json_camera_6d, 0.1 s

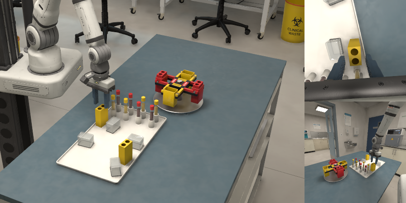R -208 6 1846, -3 85 53, -83 -31 45, 44. Base. Camera 1093, 3 -85 -53
{"arm": {"position": [-0.208, 0.006, 1.846], "rotation": [-0.551, 0.426, -0.718, -0.834, -0.311, 0.455], "gripper": 0.044}, "base": [0.000, 0.000, 0.000]}

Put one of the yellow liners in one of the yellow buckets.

{"arm": {"position": [-0.208, 0.019, 1.853], "rotation": [-0.551, 0.426, -0.717, -0.834, -0.311, 0.456], "gripper": 0.044}, "base": [0.000, 0.000, 0.000]}
